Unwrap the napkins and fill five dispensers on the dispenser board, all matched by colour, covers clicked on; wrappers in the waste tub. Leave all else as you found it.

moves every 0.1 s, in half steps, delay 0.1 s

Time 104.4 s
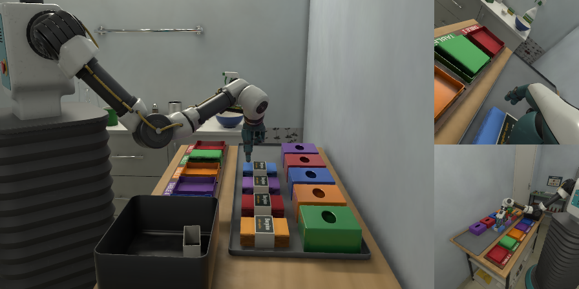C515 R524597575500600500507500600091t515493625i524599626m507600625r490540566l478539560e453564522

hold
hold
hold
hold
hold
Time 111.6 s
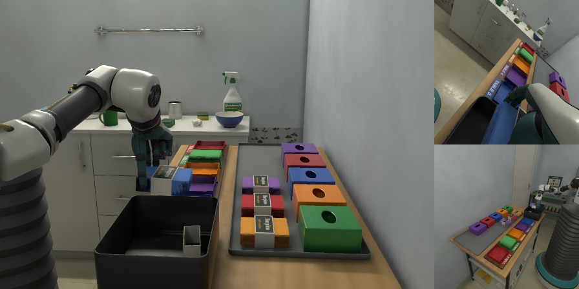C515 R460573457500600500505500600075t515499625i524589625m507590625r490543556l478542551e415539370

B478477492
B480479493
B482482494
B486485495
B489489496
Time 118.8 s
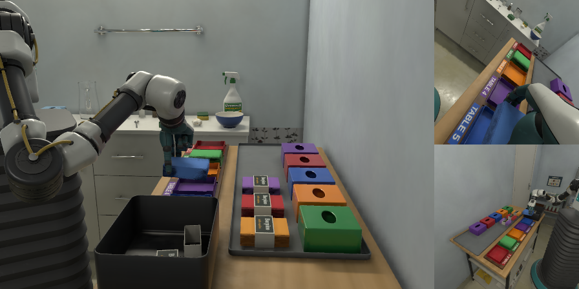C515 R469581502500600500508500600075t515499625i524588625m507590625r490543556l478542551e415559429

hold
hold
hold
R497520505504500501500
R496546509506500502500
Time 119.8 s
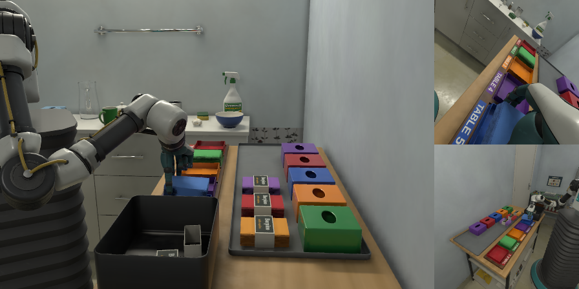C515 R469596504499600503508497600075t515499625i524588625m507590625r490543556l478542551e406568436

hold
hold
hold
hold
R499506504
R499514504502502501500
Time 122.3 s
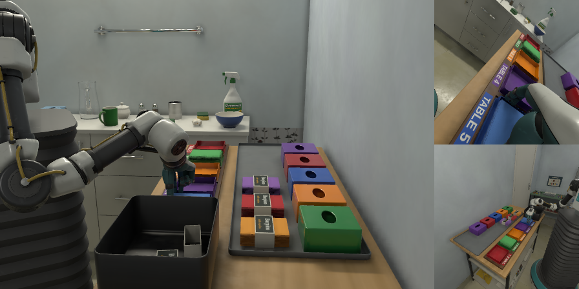C515 R470606504500600503509497600092t515493625i524601626m507600626r490540562l479539558e402572442

R499454502t500501500i500498500r500500502
R501426503r500500502
R502412504m500499500r500500502
R519418515
R545438533
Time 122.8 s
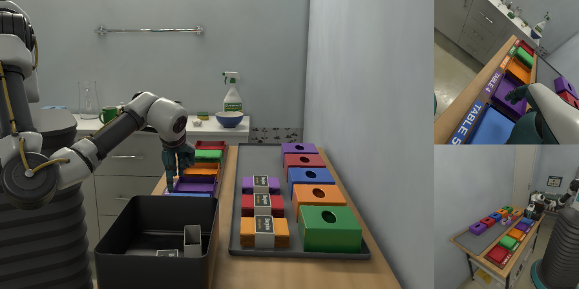C515 R470591505500600503509497600091t515494625i524599626m507600626r490540565l478539560e408567436

R571464552
R586484562497500501500
R592494567
R592498567
R591498566498500499500
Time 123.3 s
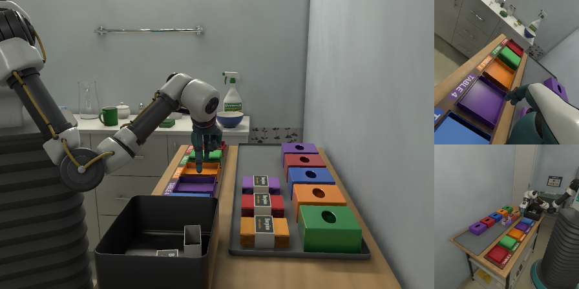C515 R491585518499600503509497600090t515494625i524599626m507600626r490540566l478539560e424572463

R590498563497500498500
R590496563
R592498564497500498500
R584498558
R567498547
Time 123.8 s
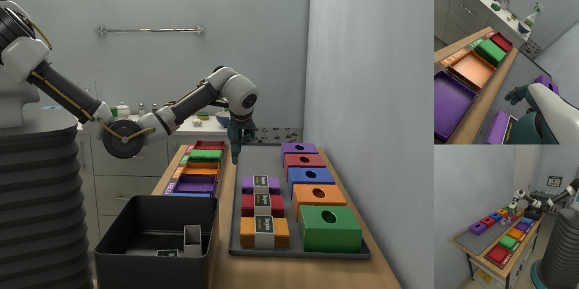C515 R514585534499600500508500600090t515494625i524599626m507600626r490540566l478539560e441560490

R543498529499500497500
R519498511
hold
hold
hold
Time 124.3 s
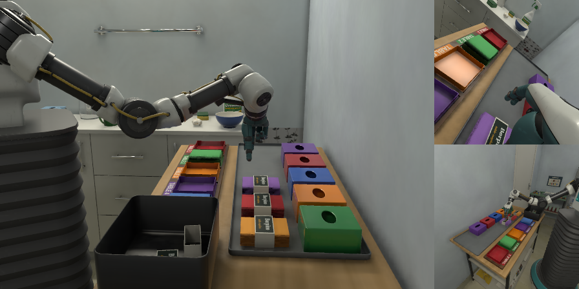C515 R523585539499600500508500600090t515494625i524599626m507600626r490540566l478539560e448549498

hold
hold
R496498499
hold
R497496498
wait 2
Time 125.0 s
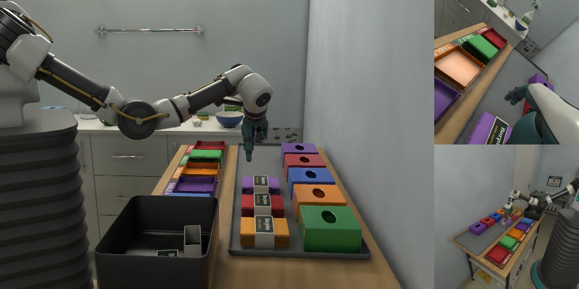C515 R522585539500600500508500600090t515494625i524599626m507600626r490540566l478539560e448550497

R496522502t500494499i500507499m500507500
R496550502
R496572502
R497574501
R497566501
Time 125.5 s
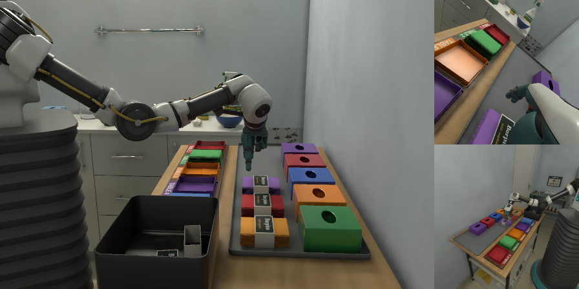C515 R522594539499600500508500600096t515489623i524606624m507606626r490540566l478539560e447551497

R497550501499500497500
R497538501
R497534501
R497520501
hold
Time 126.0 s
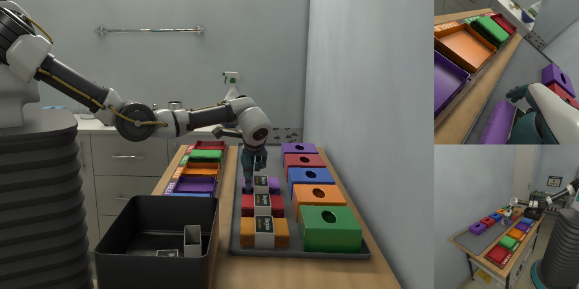C515 R522608539500600500508500600096t515488623i524606624m507606626r490540566l478539560e447551498

hold
hold
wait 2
R496494499
hold
hold
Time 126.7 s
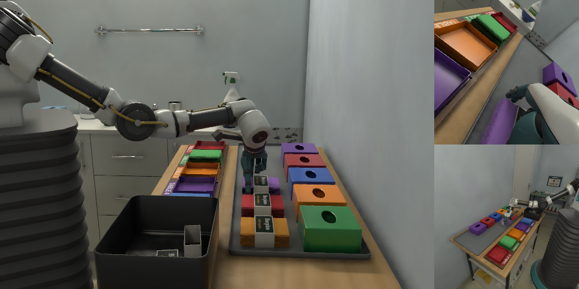C515 R522609539500600500508500600096t515488623i524606624m507606626r490540566l478539560e446551498

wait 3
Rt500514501i500486501m499491499
Rt500516501i500484501m499488499
Rt500514501i500486501m500489500
Rt500505500m500487500
Rt500507500i500493500m500494500
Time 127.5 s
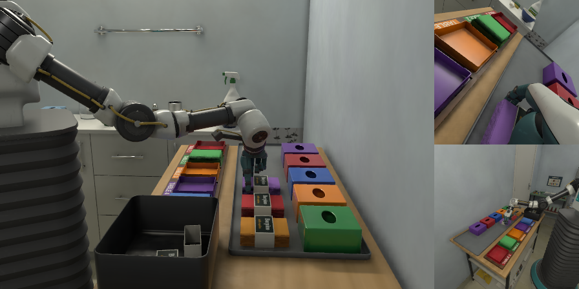C515 R522609539500600500508500600079t515500624i524593625m506595625r490540566l478539560e446551498

Rt500503500i499495500m500495500
Rt500503500i499495500m500495500
R496496502i499499500
hold
Rt500505501i500498500m500499500
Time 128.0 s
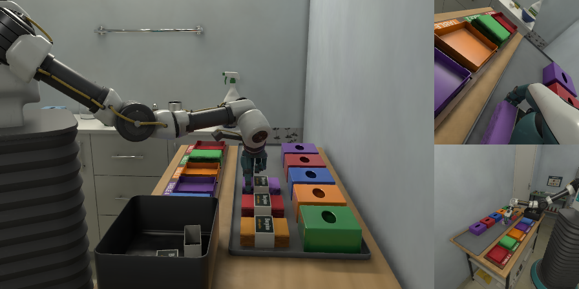C515 R522609539500600500508500600076t515499624i524590625m506591625r490540566l478539560e446551498

Rt500510501i500495501m500497500r500500499l501500499
Rt500515501i500493501m500494500r500500497l501500497
R497486501t500516501i499492501
R497458501r500500497l501500497
R498430499r500500497l501500498
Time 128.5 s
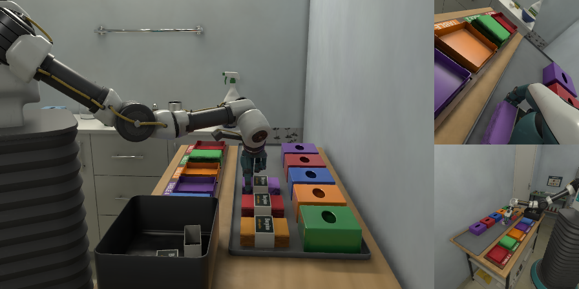C515 R522608539500600500508500600074t515501624i524590626m506591625r490540563l479539557e446551498

R497412501l500500498
R496406499i500493500r500500497l500500498
R493404496500502500500l500500498
R486412481500506500500r500501497l500501498
R467434456502516501500l500501498
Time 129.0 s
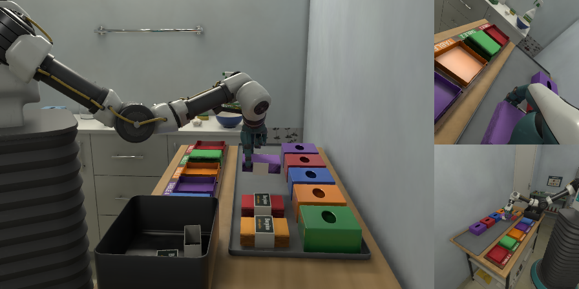C515 R522588539501600500508500600073t515502625i524590626m506591626r490540559l479539554e446552497

R449456432502524501500r500501498l500501498
R437472414499530502500r500501498
R434478412499532502500l500501499
R432482411499532502500r500501499
R433482409502532501500r499502499
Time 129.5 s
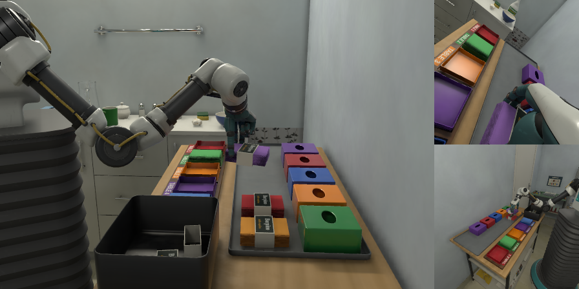C515 R510577521501600500529500596073t515502625i524589626m506591626r490541556l478541551e437564479

R435482411502532501500
R437484414499530502500
R446486430499524502500
R460488452500518500500
R478492478502510501500
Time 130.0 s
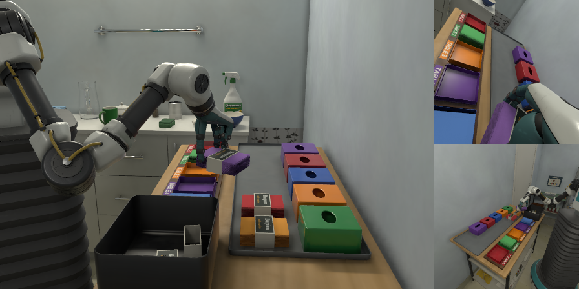C515 R494573499501600500554500584073t515502625i524589626m506591626r490543556l478541551e423562440

hold
hold
hold
hold
hold
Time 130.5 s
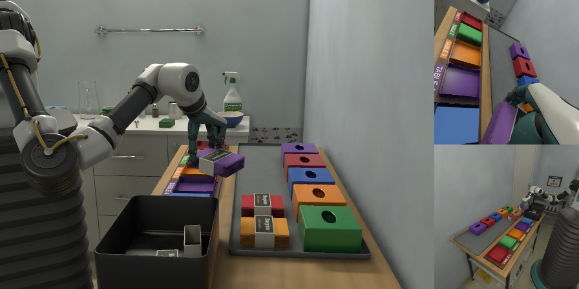C515 R491573496500600501557499582073t515502625i524589626m506591626r490543556l478541551e421558431

R501498503
hold
hold
hold
B498500500
B490499500
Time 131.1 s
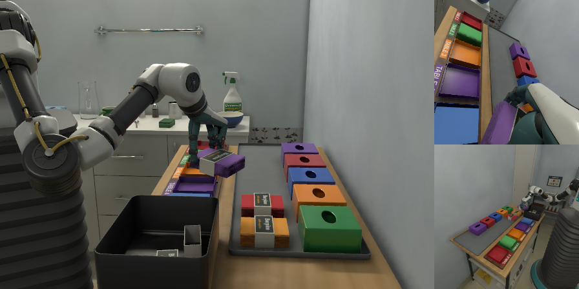C515 R491573497500600501557499582073t515502625i524589626m506591626r490543556l478541551e421558432

B476497500
B461494501
B449492501
B441492500
B438492500
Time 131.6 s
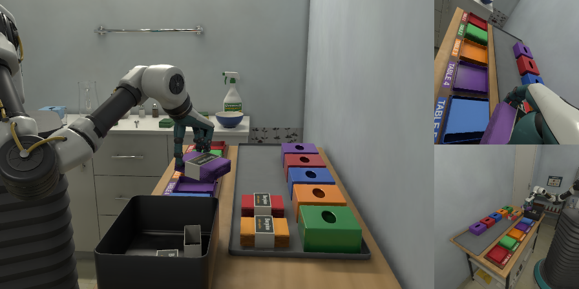C515 R480573489500600500557500582073t515502625i524589626m506591626r490543556l478541551e409557422

B441492501
B447492501
B458494500
B472496500
B487498500
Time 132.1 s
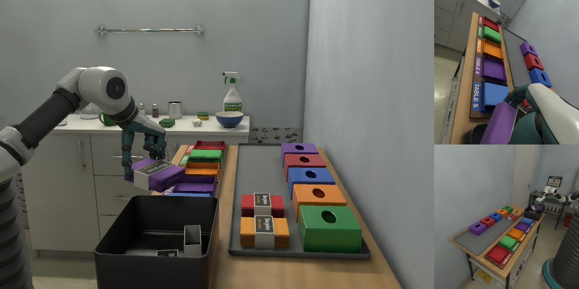C515 R454572473500600501557499582073t515502625i524589626m506591626r490543556l478541551e385558409

hold
hold
hold
R496496499
hold
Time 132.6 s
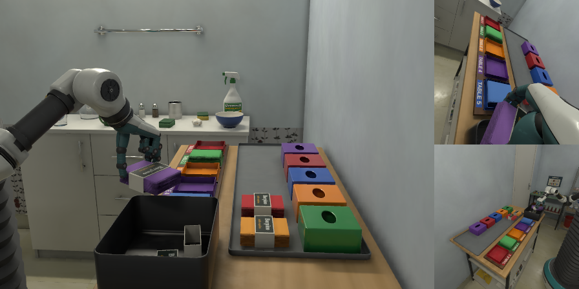C515 R453573472500600501557500582073t515502625i524589626m506591626r490543556l478541551e383558407

hold
hold
hold
hold
hold
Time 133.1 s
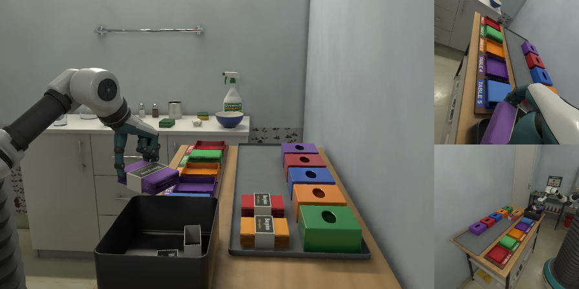C515 R452573471500600501557499582073t515502625i524589626m506591626r490543556l478541551e382558407

hold
R497498501507500512500
R497498498515500524500
R499498494523500534500
R499498494528502541500
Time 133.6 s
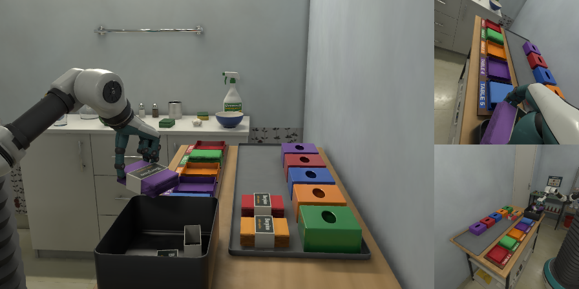C515 R452573471492600505557500582073t515502625i524589626m506591626r490543556l478541551e384555404

R501498496529502543500
R502498497529500543500
R504500498530500542500
R503500499528500541500
R501500498523500534500
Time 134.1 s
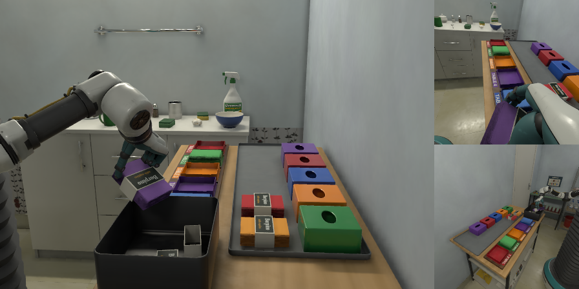C515 R451573471457585530557500582073t515502625i524589626m506591626r490543556l478541551e389548401

R500500500518500527500
hold
hold
R496496502500500500500
hold
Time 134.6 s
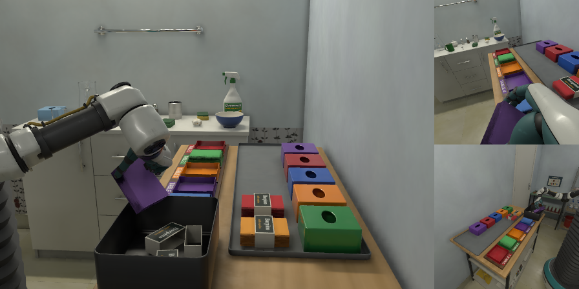C515 R451573471442571541557500582073t515502625i524589626m506591626r490543556l478541551e391549404

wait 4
R497498501
hold
R497496501
hold
hold
R496496502490500486500
R494494506480500469500
R494492513471498457500
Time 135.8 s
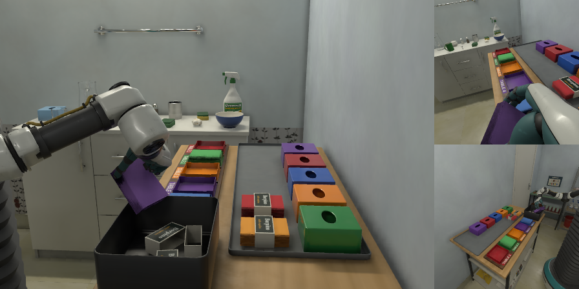C515 R451573471444573539557500582073t515502625i524589626m506591626r490543556l478541551e390549404

R499494523470494451500
R514502548476484457500
R528508569485476466500
R541512590488468471500
R546514601490464472500
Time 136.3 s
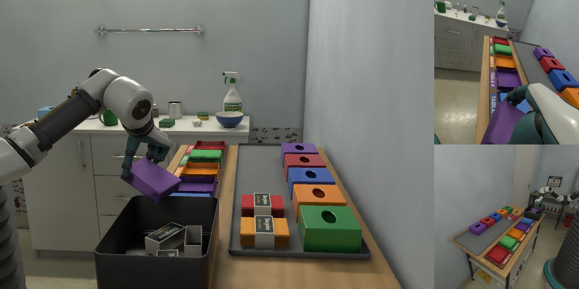C515 R454574478473595517549498587073t515502625i524589626m506591626r490543556l478541551e391558416

R546516608489462473500
R544516607490460472500
R538512598489464473500
R530510578491470477500
R520506552494480484500
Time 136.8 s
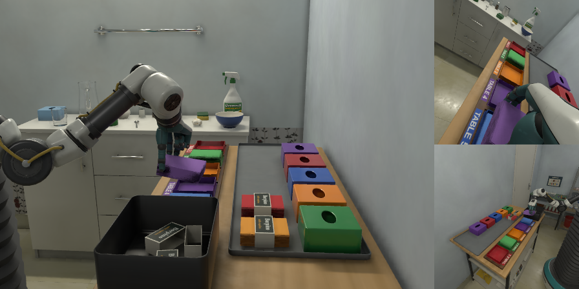C515 R468579503493600503517499598073t515502625i524589626m506591626r490543556l478541551e399563459

R509502523
hold
R497496501501500498500
R497496501
hold
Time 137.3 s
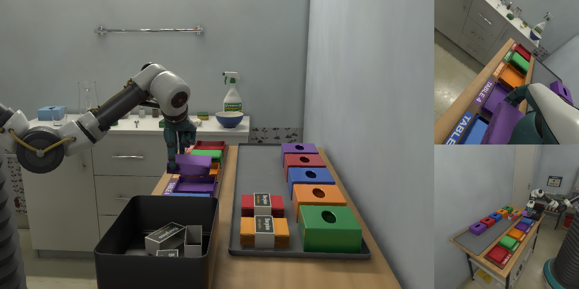C515 R471581510500600500508500600073t515502625i524589626m506591626r490543556l478541551e401560467

B502504500
B507514500
B515528499
B522541499
B525547499
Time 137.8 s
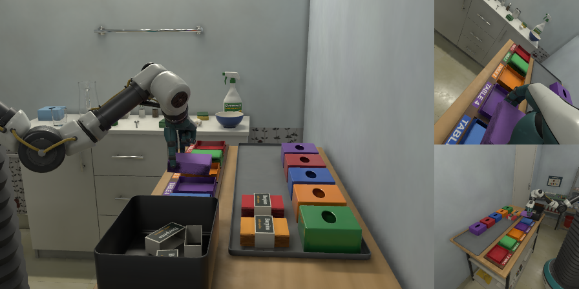C515 R471580514500600501508499600073t515502625i524589626m506591626r490543556l478541551e401560474

B524546499
B520537499
B514525499
hold
hold
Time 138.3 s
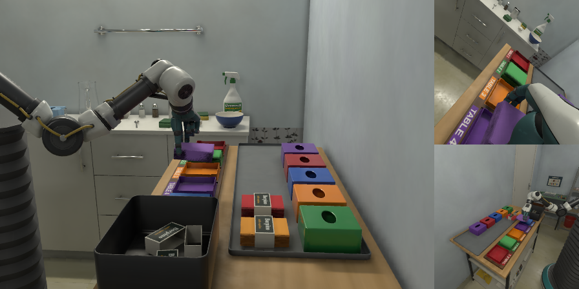C515 R473581541500600499509501600073t515502625i524589626m506591626r490543556l478541551e402560496

hold
hold
hold
hold
hold
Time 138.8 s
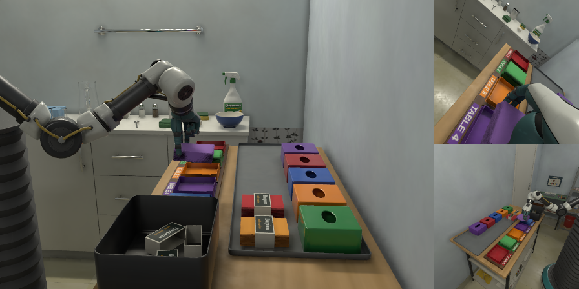C515 R473581538500600500509500600073t515502625i524589626m506591626r490543556l478541551e402560496

hold
hold
hold
hold
R497520505
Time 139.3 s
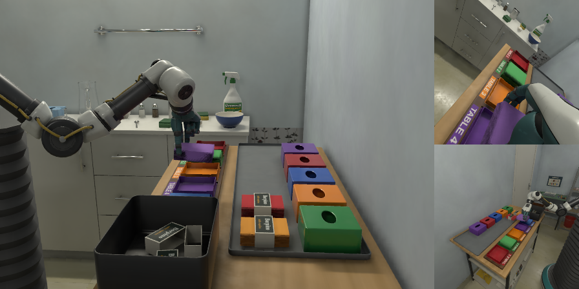C515 R473581538500600500509500600073t515502625i524589626m506591626r490543556l478541551e402560496

R497544508500502500500
R496566507
R496568507500502500500
R497562505
R498546503
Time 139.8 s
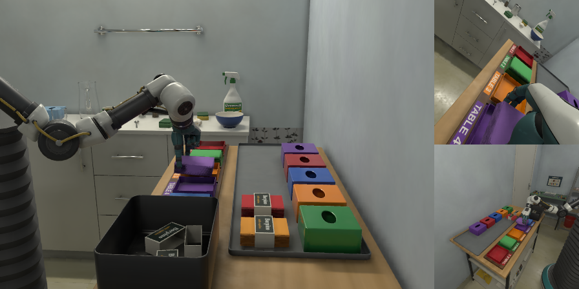C515 R472593540500600500510500600073t515502625i524589626m506591626r490543556l478541551e399563496

R497524501
hold
R497496501
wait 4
R499494502
hold
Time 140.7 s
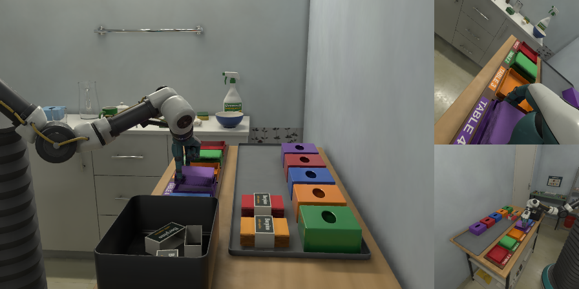C515 R472599540500600500510500599073t515502625i524589626m506591626r490543556l478541551e398564496

hold
hold
R494504501498502499500
R494514501
R496518499
R498516499
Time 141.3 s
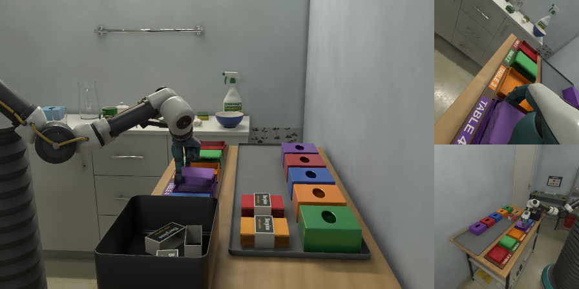C515 R472601540500600499511501599073t515502625i524589626m506591626r490543556l478541551e397565497

R503512499
R507508500
R504506501
R497510501
R494506501
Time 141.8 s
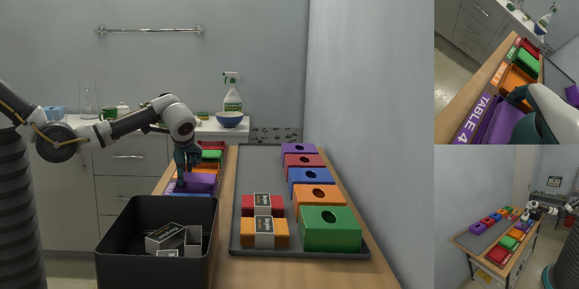C515 R473605540500600499511501599073t515502625i524589626m506591626r490543556l478541551e398564497

hold
hold
hold
Rt501508501i499498501m500497500r500499502l500500501
Rt500499501i499505501m500504500r500498507l501499503
Rt500493500i500509500m500508500r500498506l501498507
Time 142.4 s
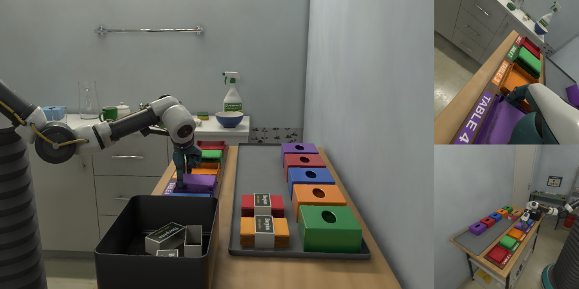C515 R473606540500600499511501599075t515501625i524591626m506592626r490542557l478541552e397564497

Rt500493499i500508499m500508499r500499507
Rt500494499r500499505
R497492501t500497500m500502500r500499503l500500502
R502472497t500499500r500500502
R510452485
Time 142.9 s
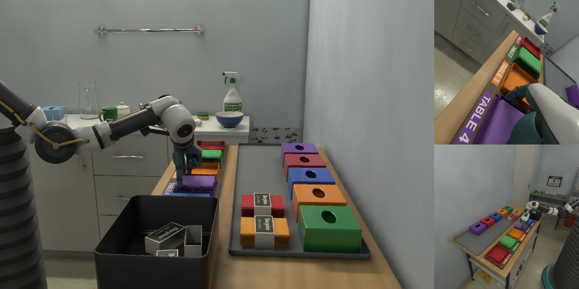C515 R473605540500600499511501599093t515493624i524600625m506601625r490540566l479539559e397564497

R530452462501498498500
R546470442500496500500i500499500
R547486440500496500500
R536492454
R516496477500498500500
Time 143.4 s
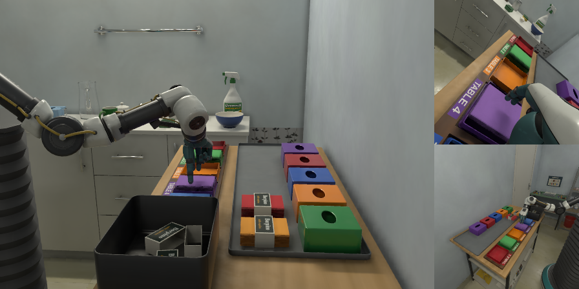C515 R482598528500600500509500600091t515493624i524599625m506600626r490540566l478539559e405558491

R504494493
hold
R497496501
hold
hold
